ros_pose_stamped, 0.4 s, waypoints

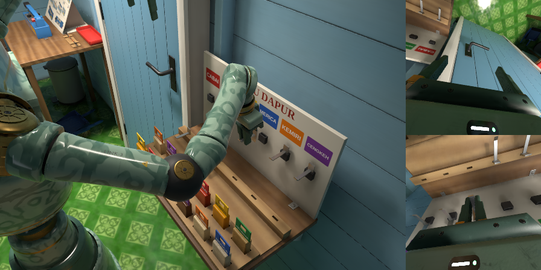R 591 -284 189, 21 0 -98, 1 100 0, 9. L 522 164 445, 18 14 -97, -16 98 11, 110. Base. Camera 98 -777 780, 44 63 -64, 82 -57 0
right_pose: {position: {x: 0.5914, y: -0.2836, z: 0.1886}, orientation: {x: 0.004, y: 0.994, z: 0.002, w: 0.106}}
right_gripper: {position: 0.0088}
left_pose: {position: {x: 0.5218, y: 0.1638, z: 0.4450}, orientation: {x: -0.075, y: 0.990, z: 0.064, w: 0.096}}
left_gripper: {position: 0.1100}
base: {forward: 0.0000, left: 0.0000, turn_left: 0.000}

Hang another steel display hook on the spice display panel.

right_pose: {position: {x: 0.6305, y: -0.2833, z: 0.2009}, orientation: {x: 0.000, y: 0.994, z: 0.001, w: 0.108}}
right_gripper: {position: 0.0000}
left_pose: {position: {x: 0.5219, y: 0.1639, z: 0.4450}, orientation: {x: -0.075, y: 0.991, z: 0.064, w: 0.096}}
base: {forward: 0.0002, left: 0.0000, turn_left: 0.000}
